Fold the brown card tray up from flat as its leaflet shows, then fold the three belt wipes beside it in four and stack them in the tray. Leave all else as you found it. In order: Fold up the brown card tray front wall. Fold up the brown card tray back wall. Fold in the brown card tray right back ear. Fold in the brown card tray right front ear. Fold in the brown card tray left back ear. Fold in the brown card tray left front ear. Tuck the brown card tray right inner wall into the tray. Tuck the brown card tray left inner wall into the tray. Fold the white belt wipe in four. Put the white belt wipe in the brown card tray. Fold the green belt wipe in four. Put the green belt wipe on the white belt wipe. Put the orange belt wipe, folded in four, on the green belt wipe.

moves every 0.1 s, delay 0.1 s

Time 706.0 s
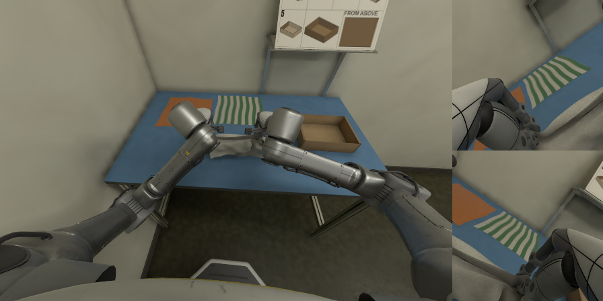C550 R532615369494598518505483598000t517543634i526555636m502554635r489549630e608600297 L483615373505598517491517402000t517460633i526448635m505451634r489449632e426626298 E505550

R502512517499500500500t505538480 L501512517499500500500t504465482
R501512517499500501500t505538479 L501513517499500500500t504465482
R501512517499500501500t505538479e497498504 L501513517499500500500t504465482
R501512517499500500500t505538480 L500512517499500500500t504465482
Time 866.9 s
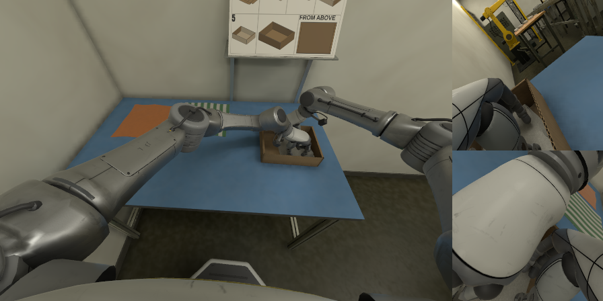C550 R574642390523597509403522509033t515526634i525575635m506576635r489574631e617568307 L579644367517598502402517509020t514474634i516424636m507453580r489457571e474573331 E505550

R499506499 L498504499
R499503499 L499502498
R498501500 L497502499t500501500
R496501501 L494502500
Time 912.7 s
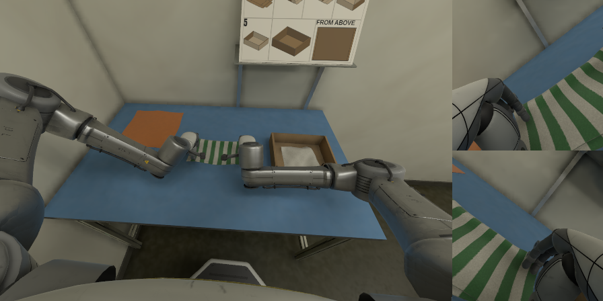C550 R519643369501598521509479597056t512511634i525583635m507582635r489583631e601595306 L466643374502598520492520402034t513486634i516419635m507453580r489457571e390549326 E505550

R502483506499494499500t501508500 L499485497500507501500t501494500
R500486509499488499500 L501490496498513501500t501495500e492485495
R498491511498485500500 L503494496497516501500e492485495
R498495512498484500500 L503497495497517501500e493488495
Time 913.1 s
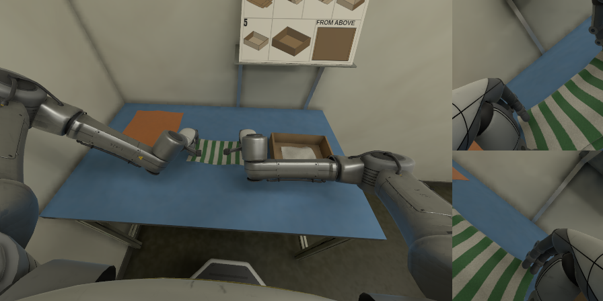C550 R519637372501598519497481598049t513518634i525583635m507582635r489583631e604588309 L466638373503598519479519404028t514480634i516419635m507453580r489457571e386544324 E505550

R497497512497483500500t500501500 L503498495498517501500
R497496512497483500500 L503497495498517501500
R497498511497483500500 L503498495497517501500
R497497511498483500500 L503497495497517501500
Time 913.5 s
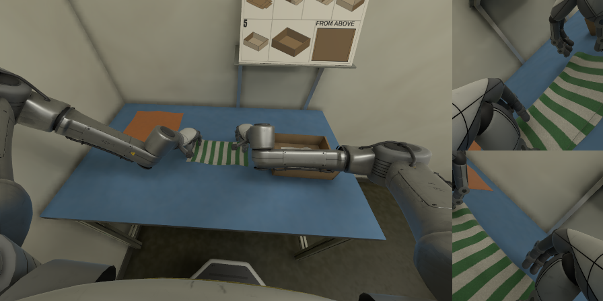C550 R517637378497599515473485595048t513519634i524583635m507583635r489583631e607581310 L467638371505599514455515412027t514480634i516419635m507453580r489457571e383540321 E505550

R497497512498483500500 L504498495497517501500
R496496512498483500500 L504498495497516501500
R496496512498483500500 L504497495498516501500
R496497511497483499500e494472513 L504497495498517501500
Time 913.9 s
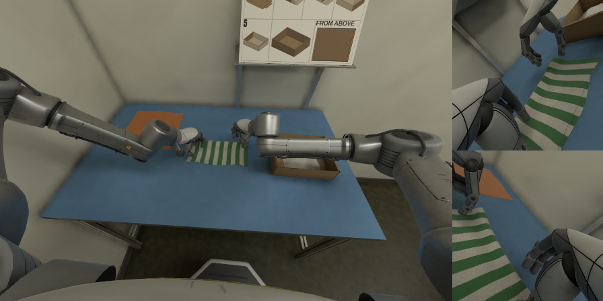C550 R515636383495599510449489585048t513519634i524583635m507583635r489583631e607572314 L469637369506599509434511425027t514480634i516419635m507453580r489457571e383537321 E505550

R494498510498483499500e490471514 L507499495498517501500
R491498508499483500500 L509500495498517501500
R488499505499483500500 L512501495499517501500
R486500504499483499500 L514502494499517501500
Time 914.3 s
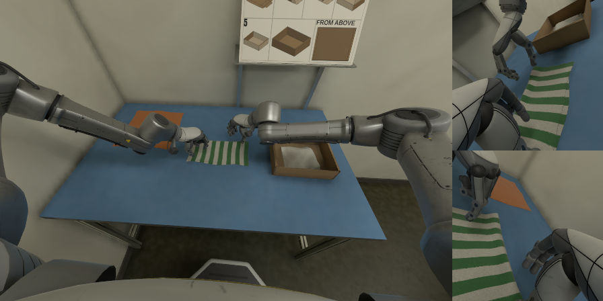C550 R511636387494600506429492570048t513519634i524583635m507583635r489583631e602560319 L472637366506600505417508444027t514480634i516419635m507453580r489457571e385536322 E505550

R485500503499483499500 L515501494499516501500
R486500504499483499500 L515501494499516501500
R486500504500484499500 L515502493500517501500
R486500504500484499500 L514502494500517501500
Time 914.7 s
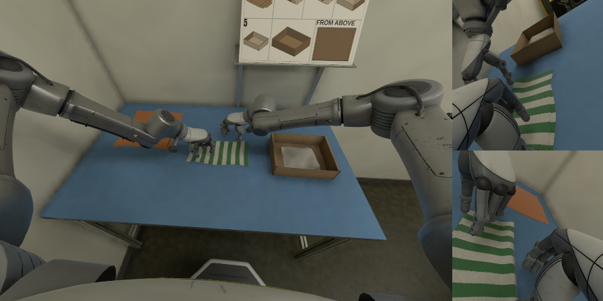C550 R505636389495600503413494549048t513519634i524583635m507583635r489583631e590548326 L478638364505600502406506466027t514480634i516419635m507453580r489457571e391536326 E505550

R485501503500483498500 L514501494499517501500
R484501502499483498500 L516502494499517501500
R484502501499483499500 L516503494500516501500
R484503501499483499500 L516504495500516502500e520510511
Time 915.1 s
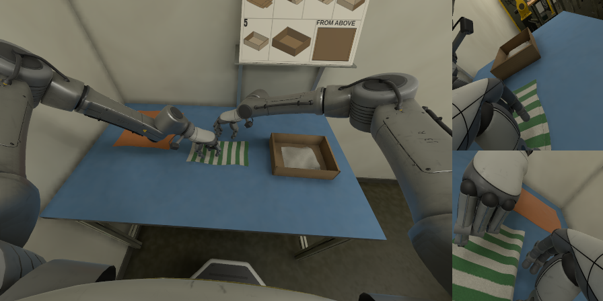C550 R498637391496600502404496526048t513519634i524583635m507583635r489583631e581555328 L484640362504600501400504492027t514480634i516419635m507453580r489457571e398536331 E505550

R486504501500487499500 L514506496500513502500e519511510
R488505500500491499500 L511507497499508501500e515508508
R494503499 L507504498500504500500
hold
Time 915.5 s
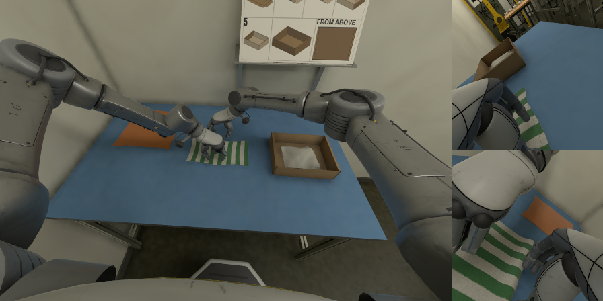C550 R492640392497600500400497509048t513519634i524583635m507583635r489583631e572561328 L490643360503600500400503508027t514480634i516419635m507453580r489457571e404539333 E505550

L501499499500500500500
hold
hold
hold
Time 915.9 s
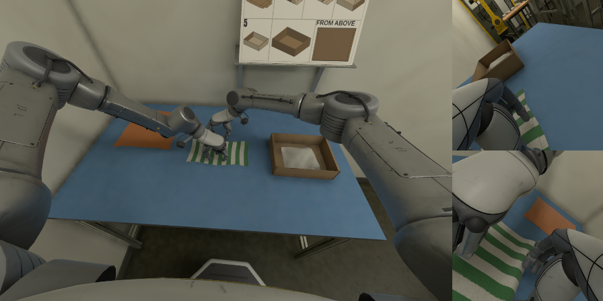C550 R492640392497600500400497509048t513519634i524583635m507583635r489583631e572561328 L490643360503600500400503509027t514480634i516419635m507453580r489457571e404539333 E505550

hold
R500502496 L500502496
R500505493500499499500 L499504495
R500507493 L500504495500501501500
R500507495 L500504497
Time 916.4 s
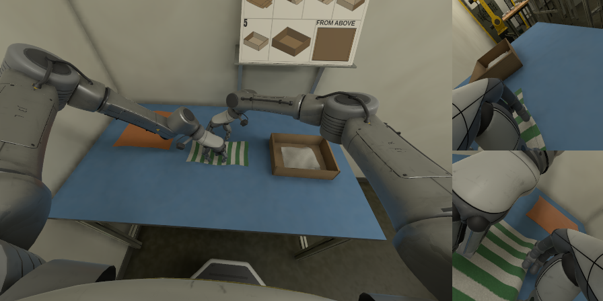C550 R492642390498600500400498508048t513519634i524583635m507583635r489583631e572562328 L489644359502600500400502509027t514480634i516419635m507453580r489457571e404540334 E505550

R500507497 L501504498
R500506498 L501503499
R500505498 L501503499
R501505498 L501503499
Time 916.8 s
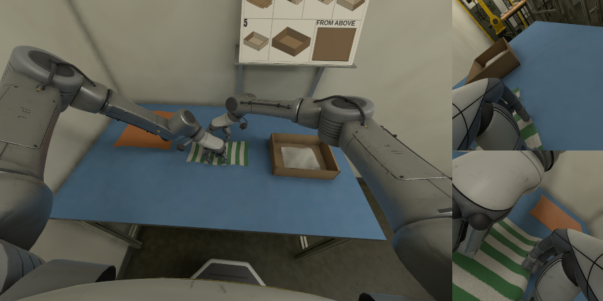C550 R492645390498600500400498508048t513519634i524583635m507583635r489583631e572564328 L489646359502600500400502510027t514480634i516419635m507453580r489457571e405542334 E505550

R502504499e495503500 L501502499
R502502499
R501501499 L500501498
Lt500499500
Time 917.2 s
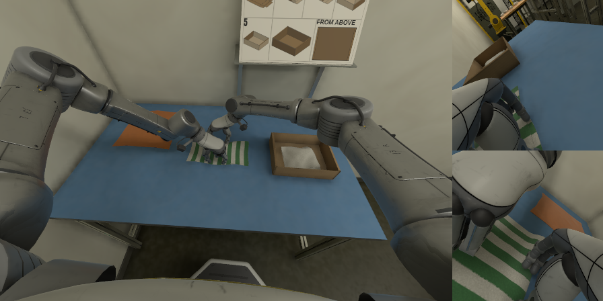C550 R492647390498600500400498508047t513519634i524583635m507583635r489583631e571564328 L489646359502600500400502509028t514480634i516419635m507453580r489457571e405542334 E505550

R501501498
L501501499
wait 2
Rt500501500i500498500m500499500r500498500 Lt500498500i500501500
Rt501504500i500495500m500495500r500495500 Lt501495500i500504500
hold
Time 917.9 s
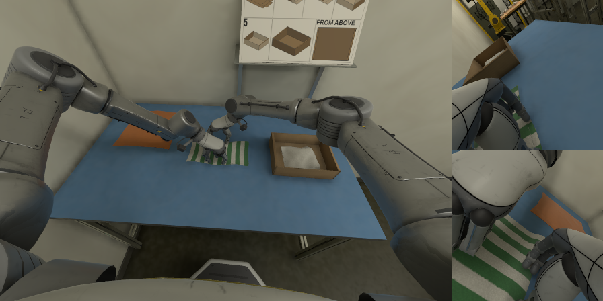C550 R492647390499600500400499508046t513519634i525582635m507582635r489582631e571564328 L489647359502600500400502510027t514479634i516420635m507453580r489457571e405542334 E505550

Rt501504500i500495500m500495500r500495500 Lt501495500i500504500
Rt501505500i500495500m500495500r500495500 Lt501494500i500504500
Ri500495500m500495500r500495500 Li500504500
Rt501505500i500495500m500495500r500495500 Lt500498499i500504500
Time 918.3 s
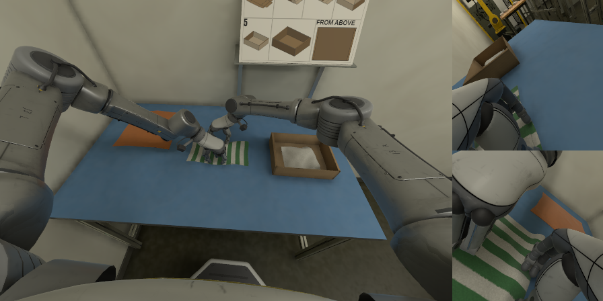C550 R492647390499600500400499508039t514520634i525576636m506575635r489575631e571564328 L489646359501600500400501509023t514478635i516425635m507453580r489457571e405542334 E505550

Rt501506500i500494500m500495500r500495500 Li500504500
Ri500494500m500495500r500495500 Li500504500
Rt501507500i500494500m500495500r500495500 Lt500499500i500504500
R500501498t500502499i500493499m500495500r500495500 Lt500499500i500505500
